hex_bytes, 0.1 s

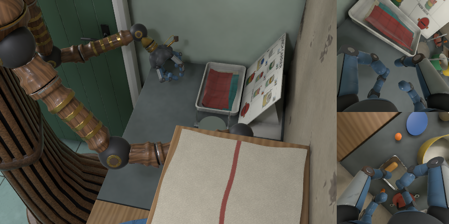R 174 1271 733, -1 100 -6, 3 6 100, 23, tips 0 -18 172, 34 0 132, 0 25 179, -34 0 132. L -27 1249 1324, 62 74 -27, 65 -67 -36, 27, tips 0 20 172, 34 0 132, 0 -27 179, -34 0 132. Base. Camera 2155, -5 75 66, 100 6 0

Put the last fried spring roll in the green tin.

7E87DB86180B80684DE098007F6819800800800800800800800800800800800800800800800DCA800800800800800800800800800800800800800800800
